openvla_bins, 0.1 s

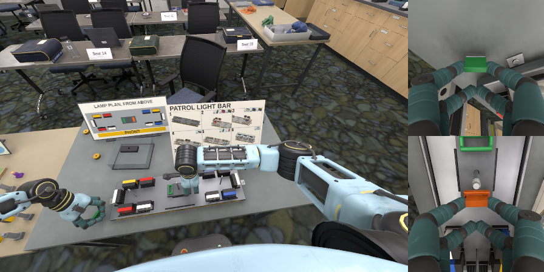R -53 203 622, 0 61 79, -14 -79 60, 23, tips 19 -19 131, 19 21 131, -19 6 127, -19 -6 127. L -405 306 579, 32 67 67, 37 -74 56, 24, tips 19 19 130, 19 -21 131, -19 -6 126, -19 7 126. Base. Camera 1532, 0 -61 -79

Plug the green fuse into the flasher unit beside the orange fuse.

128 128 128 128 128 128 22 128 124 129 128 134 130 128 130 128 128 126 128 129 123 122 131 134 137 20 128 128 128 128 128 128 128 128 128 128 128 128 128 128 128
